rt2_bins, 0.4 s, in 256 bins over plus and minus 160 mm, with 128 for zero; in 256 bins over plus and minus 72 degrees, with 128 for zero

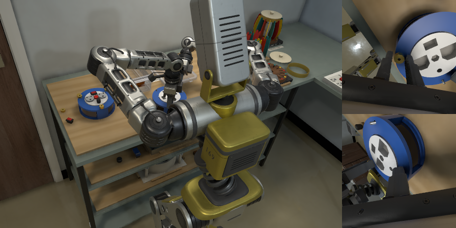R 428 -71 902, -52 48 -71, 52 -48 -71, 0. L 331 19 904, 0 0 -100, 80 -60 0, 26. Base. Camera -512 498 1705, 65 -38 -66, -44 -89 7

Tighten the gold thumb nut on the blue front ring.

0 128 128 128 128 128 128 255 128 128 128 128 128 149 196 128 128 128
